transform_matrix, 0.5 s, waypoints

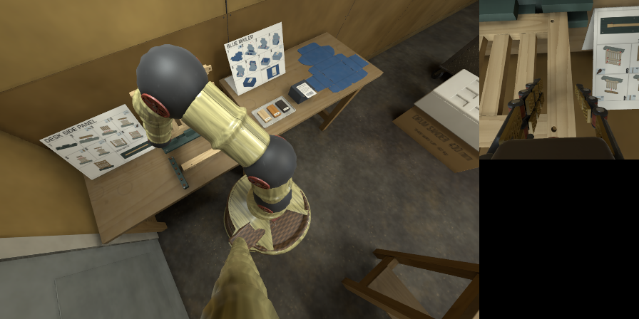R 691 166 245, 80 -10 -59, 12 99 0, 56. Base. Camera 24 157 951, 30 -25 -92, -63 -77 1
matrix: -0.586 0.116 0.802 0.691 0.065 0.993 -0.096 0.166 -0.808 -0.004 -0.589 0.245; gripper: 0.056
base: 0.000 0.000 0.000

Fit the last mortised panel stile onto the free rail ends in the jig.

matrix: -0.704 0.178 0.687 0.637 0.079 0.982 -0.174 0.157 -0.705 -0.068 -0.706 0.266
